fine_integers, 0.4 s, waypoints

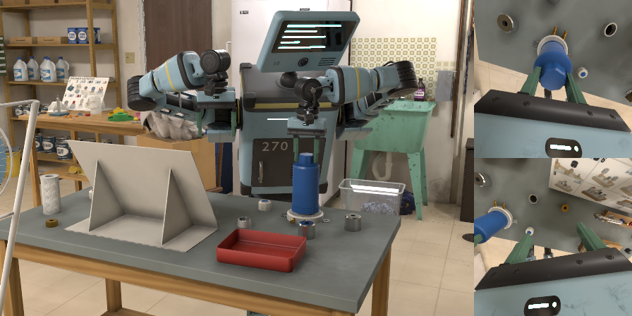R 431 -266 278, 0 0 -100, 0 -100 0, 88. L 434 4 194, 0 -1 -100, -35 -94 1, 47. Base. Camera 1989 -285 554, -97 5 -22, 5 100 -1
43124,-26615,27780,31398,3,39,8800,43364,401,19384,30832,-5599,-52,4715,0,0,0

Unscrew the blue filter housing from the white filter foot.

43128,-26626,27708,31412,2,24,8800,43323,389,19384,30323,8536,46,3299,-84,-26,-4
